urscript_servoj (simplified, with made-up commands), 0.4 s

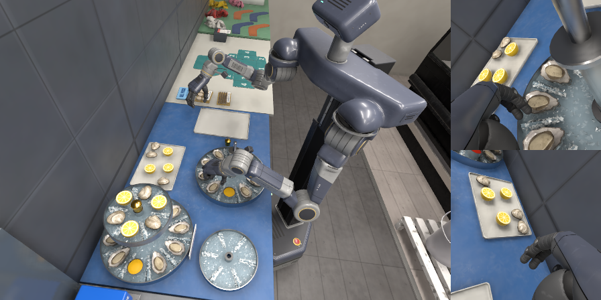R joints 97 52 -68 110 71 -85 -21, 393 -389 187, 0 0 -100, 94 34 0, 59, tips 15 10 124, 24 83 125, 6 83 125, -10 40 66, -21 39 60. L joints 24 21 -50 104 33 -83 -22, 425 12 89, 0 0 -100, -54 84 0, 56, tips 15 -11 125, 23 -82 126, 6 -82 125, -10 -40 67, -22 -39 60. Torso joints 609. Base. Camera 632 580 910, -27 -63 -73, -94 32 6
right: servoj([1.6998, 0.9021, -1.1796, 1.9114, 1.2391, -1.4788, -0.3744])
right: rq_move(99)
right: set_thumb([0.015, 0.010, 0.124])
right: set_index([0.024, 0.083, 0.125])
right: set_middle([0.006, 0.083, 0.125])
right: set_ring([-0.010, 0.040, 0.066])
right: set_little([-0.021, 0.039, 0.060])
left: servoj([0.4116, 0.3658, -0.8720, 1.8173, 0.5713, -1.4435, -0.3880])
left: rq_move(107)
left: set_thumb([0.015, -0.011, 0.125])
left: set_index([0.023, -0.082, 0.126])
left: set_middle([0.006, -0.082, 0.125])
left: set_ring([-0.010, -0.040, 0.067])
left: set_little([-0.022, -0.039, 0.060])
set_torso([0.609])
set_base([0.000, 0.000, 0.0000])

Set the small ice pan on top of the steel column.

right: servoj([1.6986, 0.9025, -1.1797, 1.9106, 1.2386, -1.4784, -0.3739])
right: set_index([0.023, 0.083, 0.125])
right: set_middle([0.006, 0.084, 0.125])
left: servoj([0.4186, 0.3886, -0.8634, 1.7922, 0.6070, -1.4430, -0.4289])
left: set_thumb([0.015, -0.012, 0.125])
left: set_little([-0.021, -0.039, 0.060])
set_base([0.000, 0.000, -0.0002])
